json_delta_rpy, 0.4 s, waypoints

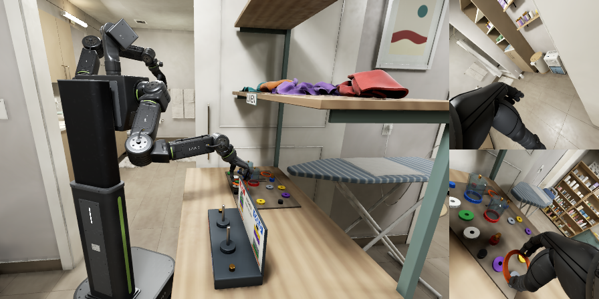R 74 -600 114, 0 0 -100, 57 -82 0, 46, tips 13 12 105, 20 69 106, 4 72 105, -9 36 47, -18 35 43. L 473 32 493, 0 0 -100, -100 0 0, 81, tips 13 10 103, 18 -89 104, 3 -90 105, -11 -90 102, -24 -88 86. Base. Camera -781 -802 493, 92 29 -27, 31 -95 2

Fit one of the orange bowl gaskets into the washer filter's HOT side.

{"right": {"position": {"x": -149.7, "y": 39.5, "z": 38.6}, "rotation": {"roll": -0.1, "pitch": 0.1, "yaw": -8.4}, "grip": 0.39, "thumb": {"thumb_x": 1.0, "thumb_y": 20.2, "thumb_z": -4.0}, "index": {"index_x": -1.1, "index_y": -8.8, "index_z": -0.8}, "middle": {"middle_x": 0.3, "middle_y": -12.9, "middle_z": -2.9}, "ring": {"ring_x": -0.3, "ring_y": -0.7, "ring_z": 0.7}, "little": {"little_x": 0.3, "little_y": 0.0, "little_z": -0.1}}, "left": {"position": {"x": -0.3, "y": 0.6, "z": 0.0}}, "base": {"forward": -0.2, "left": 0.0, "turn_left": 0.0}}
